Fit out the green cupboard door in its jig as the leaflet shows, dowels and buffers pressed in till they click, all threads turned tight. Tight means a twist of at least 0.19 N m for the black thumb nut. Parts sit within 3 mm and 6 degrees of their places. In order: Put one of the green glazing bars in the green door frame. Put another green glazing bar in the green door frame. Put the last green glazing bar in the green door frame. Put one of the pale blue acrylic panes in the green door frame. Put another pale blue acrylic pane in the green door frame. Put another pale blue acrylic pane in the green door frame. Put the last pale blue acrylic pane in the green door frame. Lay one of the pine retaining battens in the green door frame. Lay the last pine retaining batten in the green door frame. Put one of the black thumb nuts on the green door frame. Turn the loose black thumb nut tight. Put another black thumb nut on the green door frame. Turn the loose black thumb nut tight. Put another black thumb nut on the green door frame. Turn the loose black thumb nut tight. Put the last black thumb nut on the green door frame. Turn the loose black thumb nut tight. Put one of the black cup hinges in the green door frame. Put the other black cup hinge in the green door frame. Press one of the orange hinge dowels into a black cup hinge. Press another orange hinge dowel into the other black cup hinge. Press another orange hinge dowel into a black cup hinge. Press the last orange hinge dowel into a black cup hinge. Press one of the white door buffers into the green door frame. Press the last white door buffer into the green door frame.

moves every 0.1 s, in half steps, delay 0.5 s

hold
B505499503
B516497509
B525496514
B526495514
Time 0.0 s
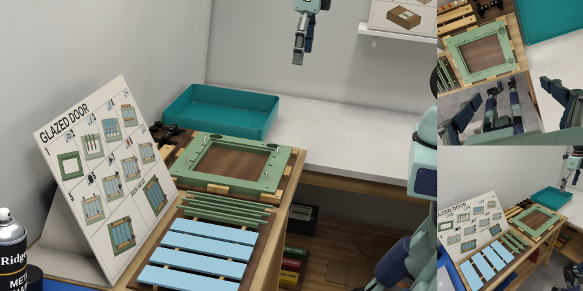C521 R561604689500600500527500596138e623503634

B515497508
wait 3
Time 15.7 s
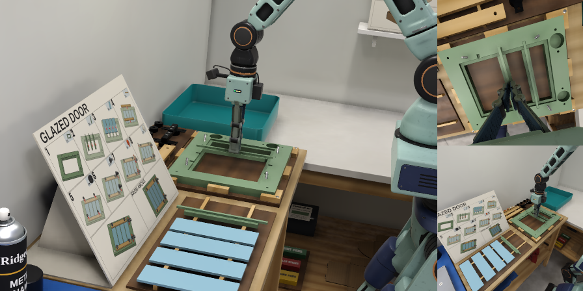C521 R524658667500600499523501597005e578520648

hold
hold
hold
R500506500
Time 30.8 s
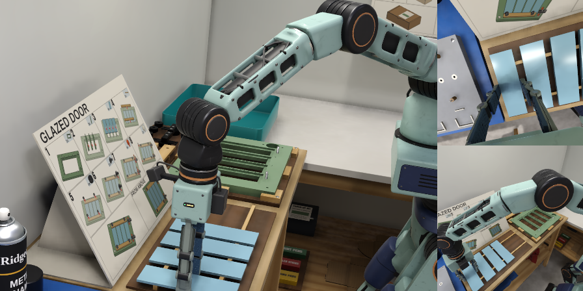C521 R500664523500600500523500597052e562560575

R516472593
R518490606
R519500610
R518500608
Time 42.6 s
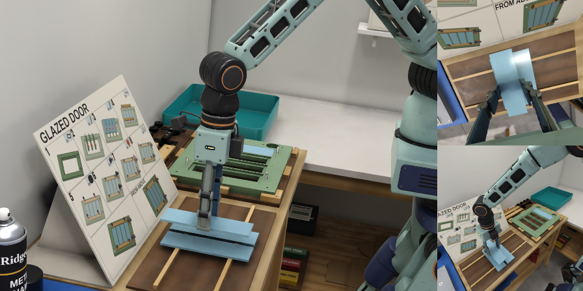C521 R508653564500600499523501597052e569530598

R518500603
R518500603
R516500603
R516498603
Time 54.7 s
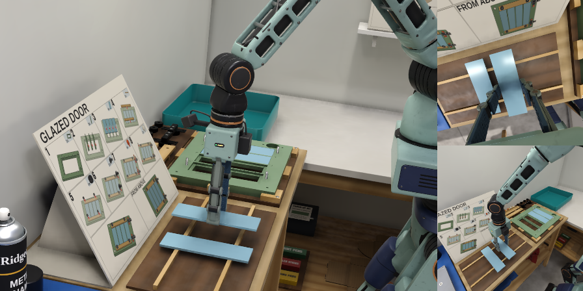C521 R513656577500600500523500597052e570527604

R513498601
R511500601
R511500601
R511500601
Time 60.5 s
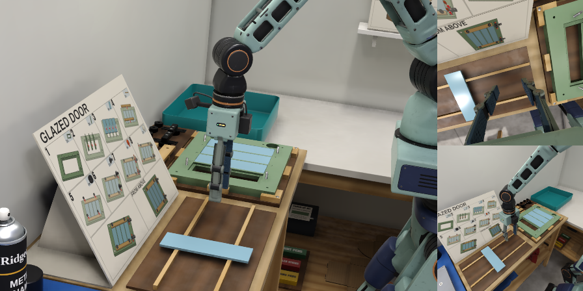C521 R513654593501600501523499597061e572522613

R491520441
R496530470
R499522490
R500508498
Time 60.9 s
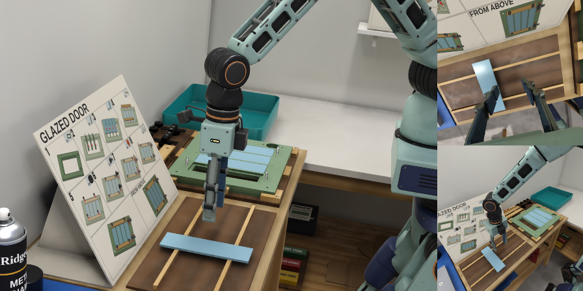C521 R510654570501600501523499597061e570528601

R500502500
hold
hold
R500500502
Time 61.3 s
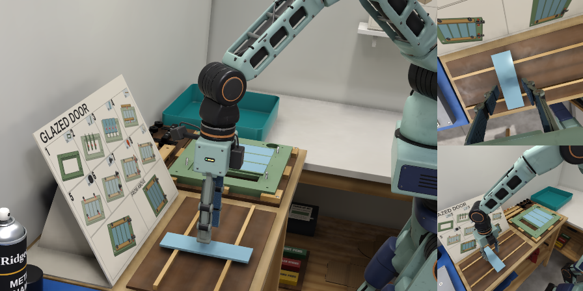C521 R508658556501600501523499597061e567535594

hold
hold
hold
R500510500
R500520500
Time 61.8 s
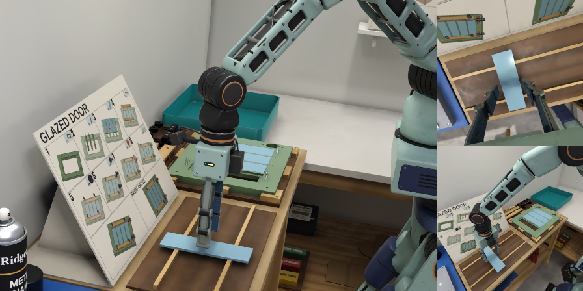C521 R508659556501600500523500597061e566535593

R500522500
R500518500
R500512502
R500506500
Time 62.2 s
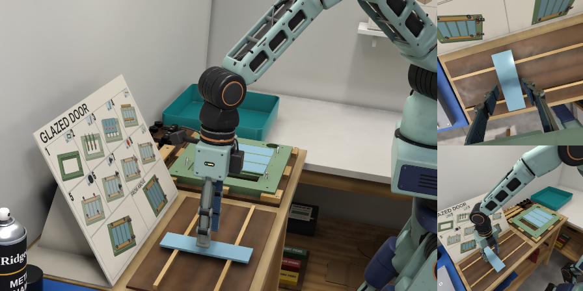C521 R508659556501600500523500597061e566535593

R500502500
R500500500500500500487
hold
hold
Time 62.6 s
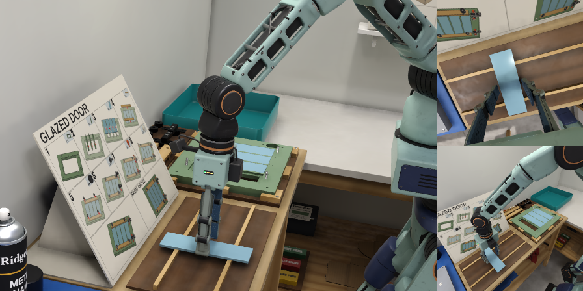C521 R508664556501600500523500597061e565537593

hold
hold
hold
hold
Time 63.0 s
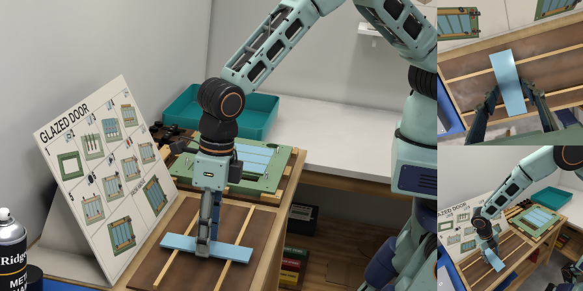C521 R508664556501600500523500597057e565538592

hold
R500480500
R501460506
R505450532
R508452564
R509470588
R511492597
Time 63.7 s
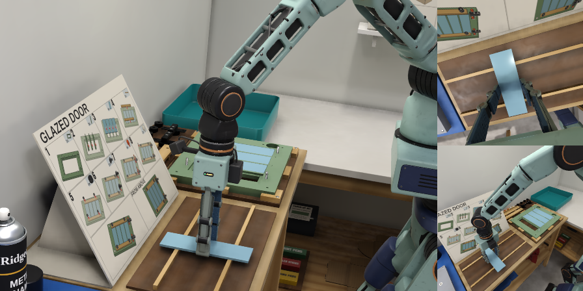C521 R508664556501600500523500597052e565538593

R511502601
R512500605
R512498605
R512500605
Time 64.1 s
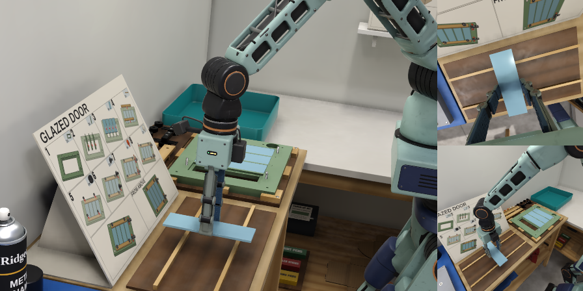C521 R509654563500600500523500597052e569530598

R514500605
R511500601
R512500603
R512500603
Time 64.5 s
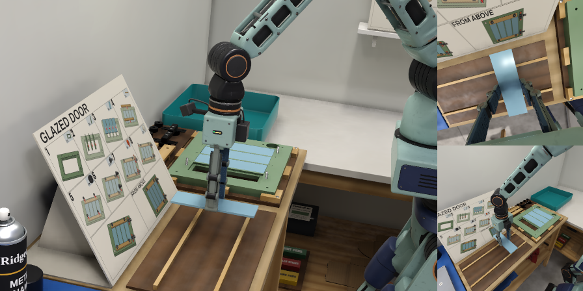C521 R512653585500600500523500597052e572524610

R514500603
R514500603
R510502596
R509506584
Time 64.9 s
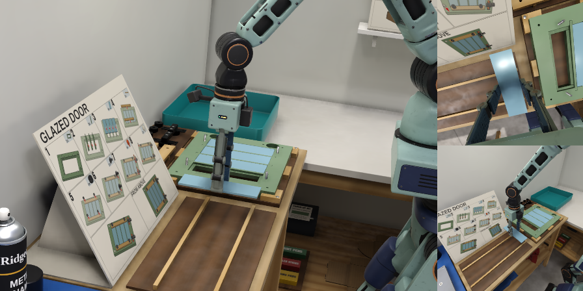C521 R514653608500600499523500597052e574520621

R507520558e493510535
R504530530e485514522
R502524512
R500510502
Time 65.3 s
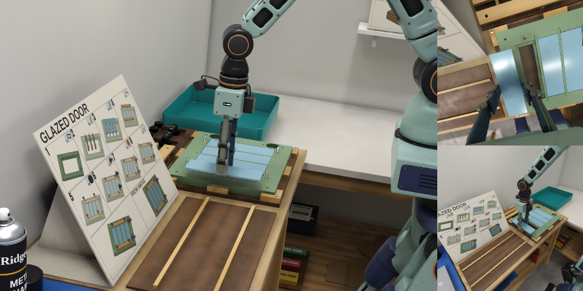C521 R517653631501600499523501597052e576518631

R500502500
hold
hold
R500500500
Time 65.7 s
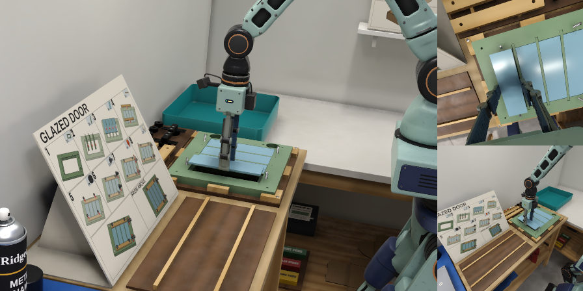C521 R519657644501600499523500597052e575520639

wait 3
R500506500
R500510500
R500510500
R500508500
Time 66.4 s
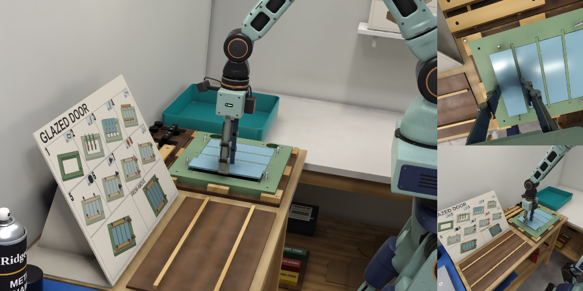C521 R519659645501600500523500597052e574521639

R500504500
hold
hold
R500500500500500500510
R500500500500500500509
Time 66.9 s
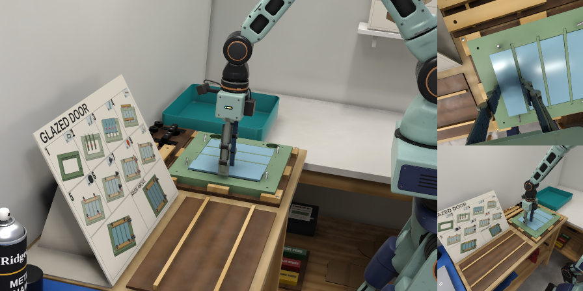C521 R519661645501600500523500597052e573522639

hold
hold
hold
hold
hold
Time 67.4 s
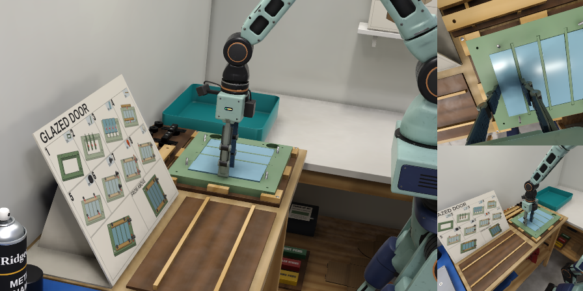C521 R519661645501600500523500597052e572522639

hold
R500480500
R494464501500504500472
R473464508500530500500
R448476516500556500500
R430488521500572500500
R425496524500580500500
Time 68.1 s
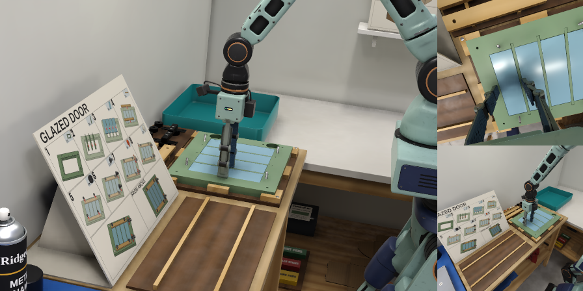C521 R519661645501600500523500597061e572522639

R423500524500582500500
R421502524500584500500
R420502522500584502500
R423500524500584502500
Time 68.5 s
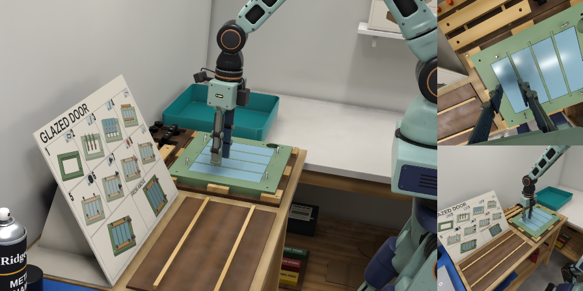C521 R513654647500600500544500590035e573521637

R428502521500580502500
R436506520502572502500
R455518513502548502500
R475526506500524502500
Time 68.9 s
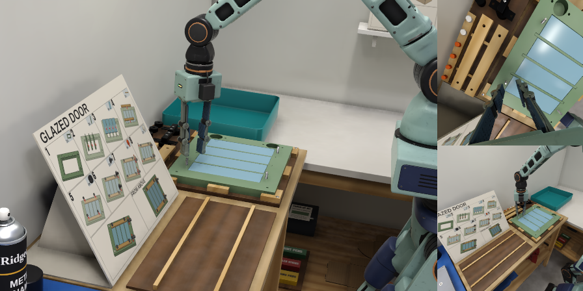C521 R496654652501600499588499547033e562530634

R490520503
R496508503500502502500
R500502500
hold
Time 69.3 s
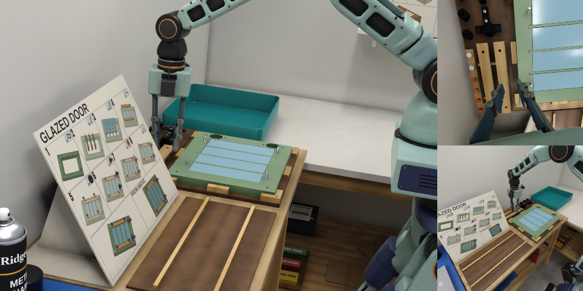C521 R480654657501600499599499488033e553543632

hold
R500500500
hold
hold
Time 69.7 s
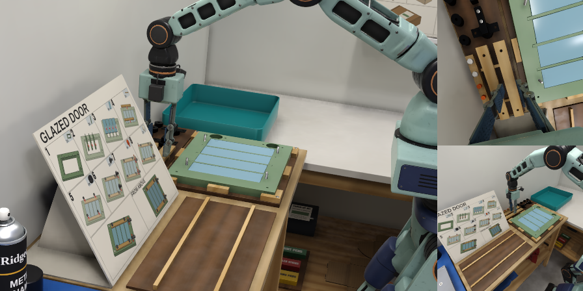C521 R476658658501600499597499477033e550548632

hold
R500512502
R500522502
R500524500
R500520500
R502514500
hold
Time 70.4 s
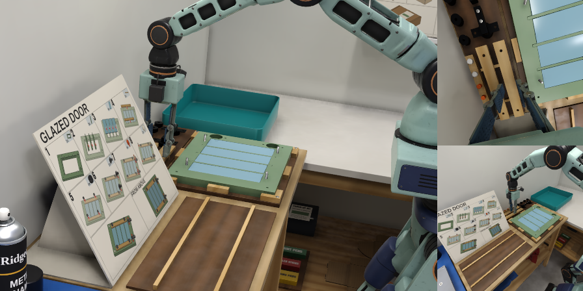C521 R476659658500600499597500477033e550548632

hold
R498498500500500500491
hold
hold
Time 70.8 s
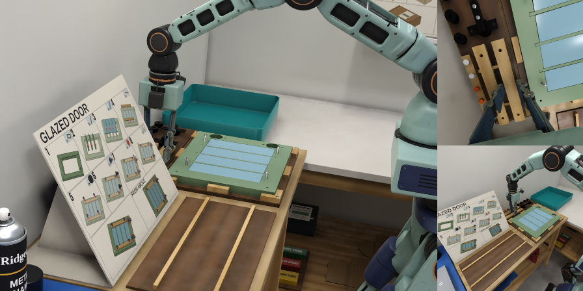C521 R477663658500600499597500477033e549550633

hold
hold
R500500500500500500494
hold
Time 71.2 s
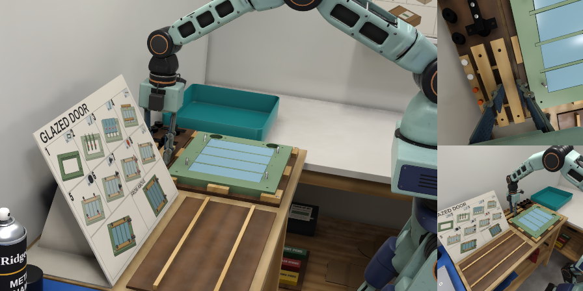C521 R477664658500600499597500477031e549550633

hold
R500484500
R502468502
R516450510
R531448520
R551462533
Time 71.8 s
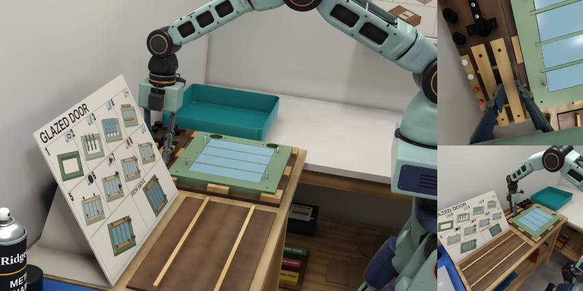C521 R476664658500600499597500477029e548550633

R569484542
R574496546
R567498542
R553504532
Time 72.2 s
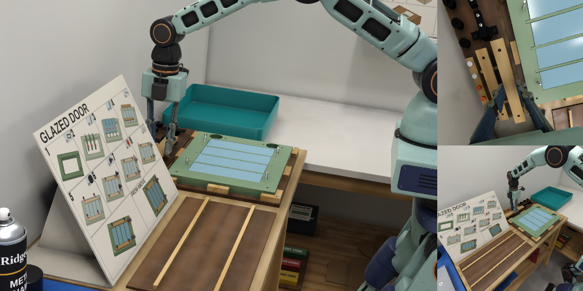C521 R479656659500600500597500477029e551546633

R538508523
R520508511
hold
R500502500
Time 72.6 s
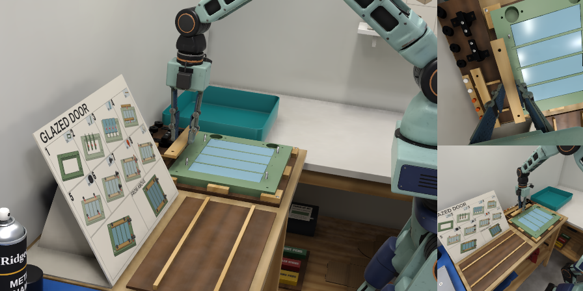C521 R493652668500600499597500477029e559535636

R500502500
hold
hold
hold
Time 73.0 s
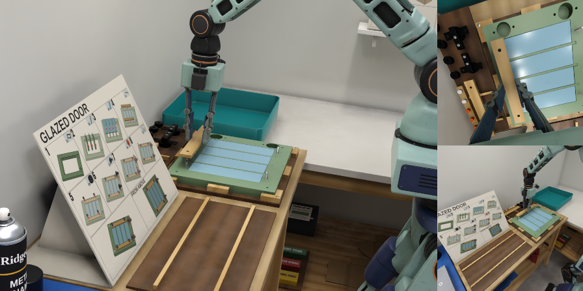C521 R500654672500600499597500477029e562532638

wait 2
R500504500
R500508500
R500510500
R500512500
R500512500
R500512500
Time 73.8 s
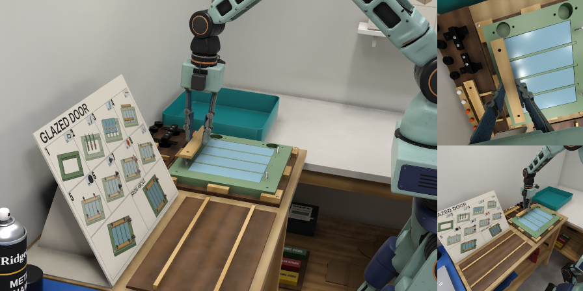C521 R500654672500600499597500477029e562532638

R500510500
R500510500
R500510500
R500512500
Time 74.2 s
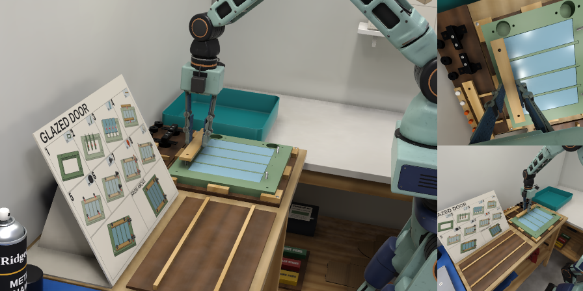C521 R500656672500600499597500477029e561533638

R500512500
R500508500
hold
hold
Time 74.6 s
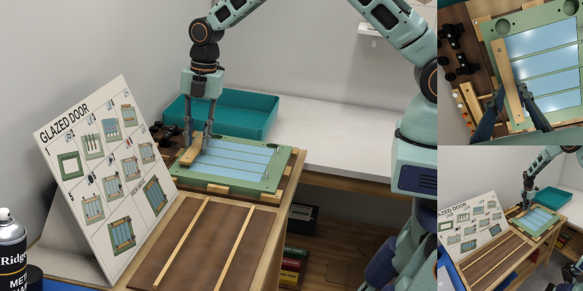C521 R500658672500600499597500477029e560534639

R500502500500500500510
R500502500500500500509
hold
hold
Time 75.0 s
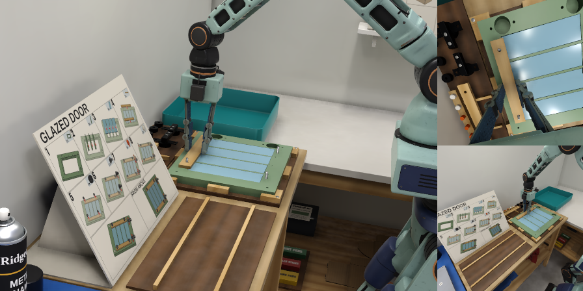C521 R500661672500600499597500477029e559535639

hold
hold
R498478500
R491460497500500500496
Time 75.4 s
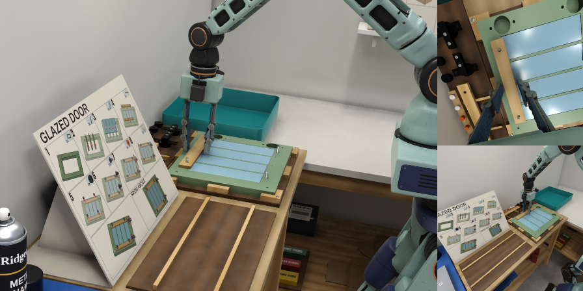C521 R500661672500600499597499477038e559535639

R459464484
R421480473
R400494467
R402500464
R404502466
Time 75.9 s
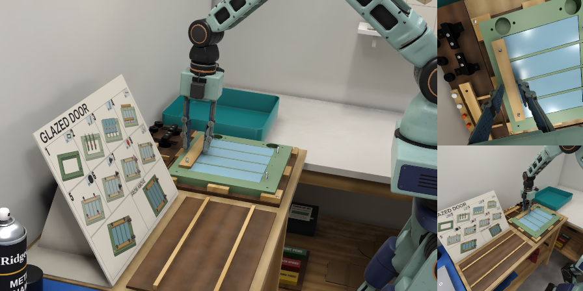C521 R500658672500600499597500477038e560534639

R412506469
R436518477
R464528489
R483522496
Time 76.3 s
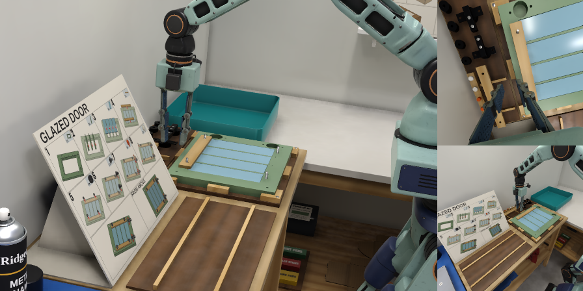C521 R483654666501600499597499477034e555540636

R494510499
hold
R500500500
hold
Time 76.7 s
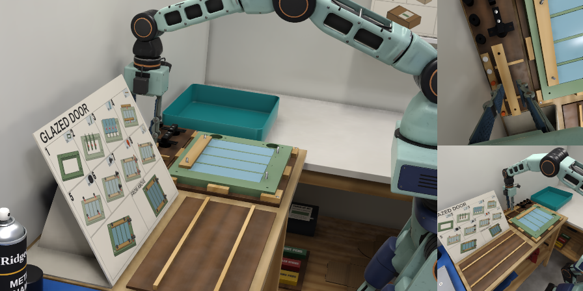C521 R467657661502600500597498477034e546557636

hold
R500500500
hold
hold
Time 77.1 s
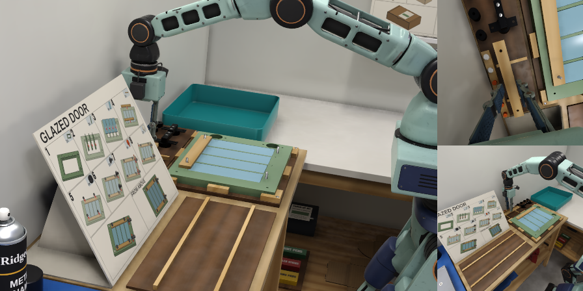C521 R465659660501600499597499477034e544560636

R500510502
R502520502
R500524500
R500520500
R500512500
R500504500
hold
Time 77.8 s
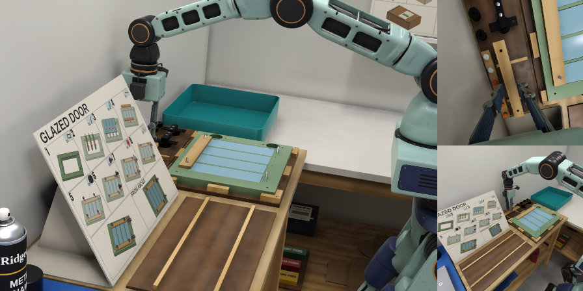C521 R465660660500600499597499477034e544561636

R500500500500500500490
hold
hold
hold
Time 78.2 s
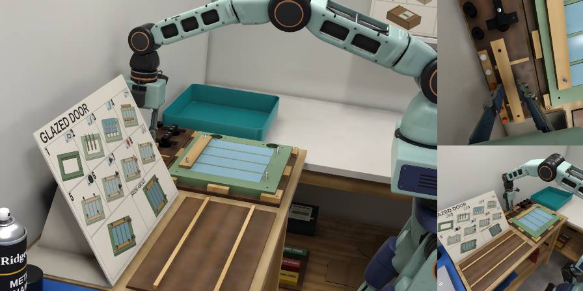C521 R465664661501600499597499477034e544563636

hold
R500500500500500500494
hold
hold
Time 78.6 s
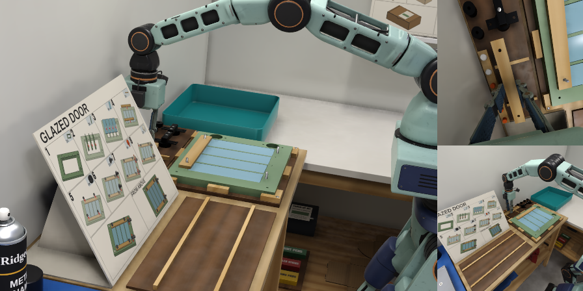C521 R465664661500600499597499477030e544563636

R500480500
R506460501
R533450501
R563452501
R587468501
R599488501
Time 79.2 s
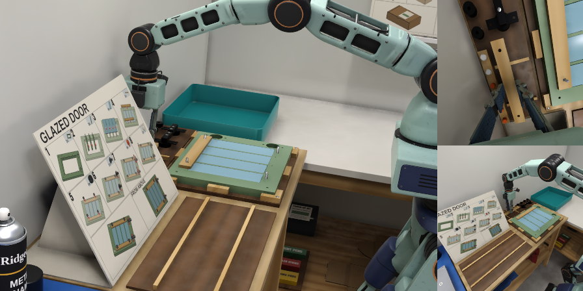C521 R465664661500600499597499477029e544563636

R605500500
R605498500
R605498500
R606498502
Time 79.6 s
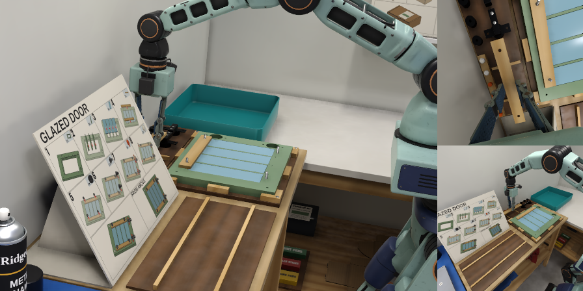C521 R472654661500600499597500477029e549550634

R604500503
R603500501
R605498500
R603498501
